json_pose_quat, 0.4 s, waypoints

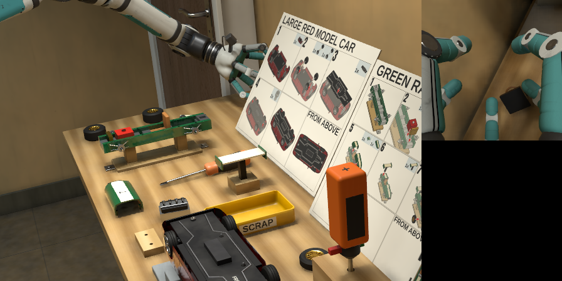R 872 92 77, 69 -60 -41, -31 27 -91, 82, tips 0 -49 147, 46 -15 146, 29 40 146, -28 39 147, -47 -15 146. Base. Camera 215 -1505 628, 26 89 -38, 94 -33 -11
{"arm": {"position": [0.872, 0.092, 0.077], "rotation": [0.224, -0.348, 0.764, -0.496], "gripper": 0.082, "thumb": [0.000, -0.049, 0.147], "index": [0.046, -0.015, 0.146], "middle": [0.029, 0.040, 0.146], "ring": [-0.028, 0.039, 0.147], "little": [-0.047, -0.015, 0.146]}, "base": [0.000, 0.000, 0.000]}

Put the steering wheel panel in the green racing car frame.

{"arm": {"position": [0.874, 0.092, 0.053], "rotation": [0.226, -0.348, 0.763, -0.496], "gripper": 0.077, "thumb": [0.000, -0.047, 0.147], "index": [0.044, -0.014, 0.146], "middle": [0.027, 0.038, 0.146], "ring": [-0.027, 0.037, 0.147], "little": [-0.044, -0.014, 0.146]}}
